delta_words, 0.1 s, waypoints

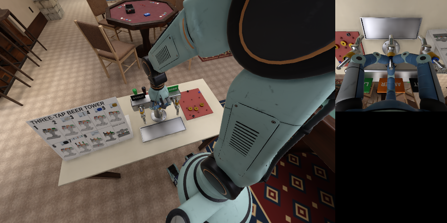R -43 496 344, 0 100 0, -98 0 21, 10, tips 0 -13 133, 12 6 133, -11 6 132. Base. Camera 741, 0 85 53, 100 0 0

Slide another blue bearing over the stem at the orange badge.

R up 2 close 10t500503498i498499499m502499500
